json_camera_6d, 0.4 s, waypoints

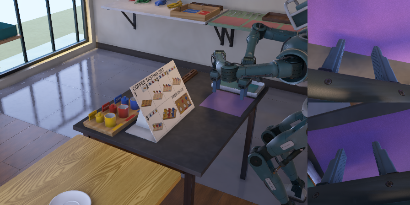R 518 -37 2088, 0 88 47, -52 40 -75, 46. L 376 -84 2173, 0 89 46, -52 39 -76, 46. Base. Camera 1007, 0 -88 -47
{"right": {"position": [0.518, -0.037, 2.088], "rotation": [0.852, 0.251, -0.460, -0.524, 0.401, -0.751], "gripper": 0.046}, "left": {"position": [0.376, -0.084, 2.173], "rotation": [0.851, 0.240, -0.467, -0.525, 0.388, -0.758], "gripper": 0.046}, "base": [0.000, 0.000, 0.000]}

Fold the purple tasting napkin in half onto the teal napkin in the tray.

{"right": {"position": [0.509, -0.028, 2.073], "rotation": [0.851, 0.253, -0.460, -0.525, 0.405, -0.749], "gripper": 0.046}, "left": {"position": [0.368, -0.075, 2.158], "rotation": [0.851, 0.239, -0.468, -0.525, 0.385, -0.759], "gripper": 0.046}, "base": [0.000, 0.000, 0.000]}
